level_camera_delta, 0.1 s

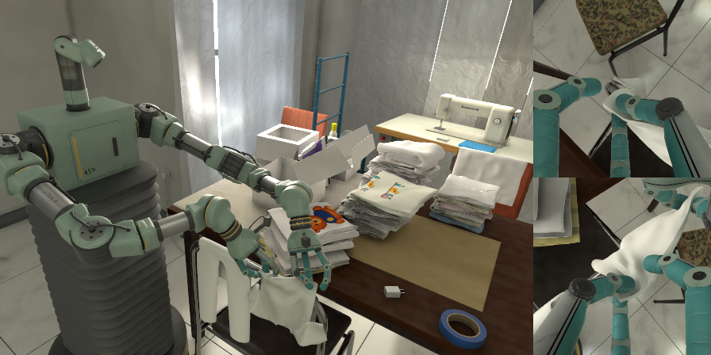R 22 680 821, 61 79 1, -17 15 -97, 23, tips 0 7 139, 30 17 147, -16 7 146. L 137 675 755, 17 79 -59, -88 -15 -45, 17, tips 0 1 142, 29 -17 147, -11 -10 146. Camera 1554, 1 43 90, 100 -3 0

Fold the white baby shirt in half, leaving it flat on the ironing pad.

R500467491499500501485t500501500i499500500m507496497 L495467484500500500485t500496498i500499500m508509495
